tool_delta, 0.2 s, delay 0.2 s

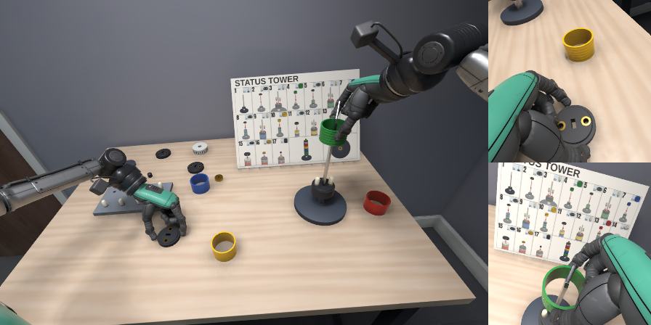R 182 251 440, -40 91 7, 14 -1 99, 36, tips 14 11 124, 15 79 125, 7 45 64, -10 42 57, -22 41 52. L -228 488 355, 4 92 -40, -99 0 -12, 37, tips 15 -12 124, 15 -84 126, 7 -44 75, -10 -41 66, -21 -39 60. Base. Head 22 28. Camera 1263, -4 61 79, 100 7 0

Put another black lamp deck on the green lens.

R465499578500500500485t501508500i501493499m500500500r500500500l501499501 L500500500500500500494t500498500i500503499r500500500l500500500 B500500500 E500500
